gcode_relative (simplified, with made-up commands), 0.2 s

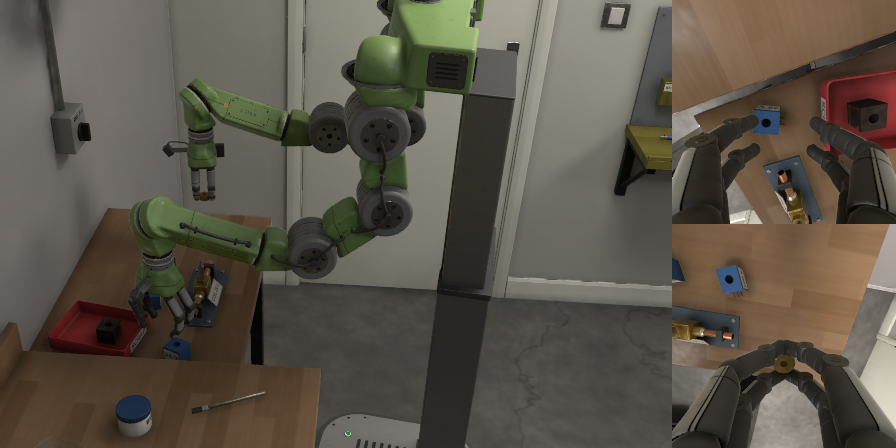R 533 -104 155, 0 0 -100, 34 -94 0, 0, tips 18 -4 145, 18 4 145, -18 6 147, -18 -5 147. L 481 308 88, 1 0 -100, 98 -21 1, 56, tips 18 36 146, 18 -36 147, -18 -36 146, -18 36 146. Base. Camera -89 1535 1164, 15 -83 -53, -98 -20 4

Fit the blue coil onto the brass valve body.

T2 G91 G1 X-19.3 Y2.0 Z-10.1 A-0.1 B0.0 C-2.8 S47.2
T2 M100 (thumb) 0.0 -2.3 0.5
T2 M100 (index) 0.0 4.2 -0.1
T2 M100 (middle) 0.0 3.2 0.0
T2 M100 (ring) 0.0 -3.5 0.5
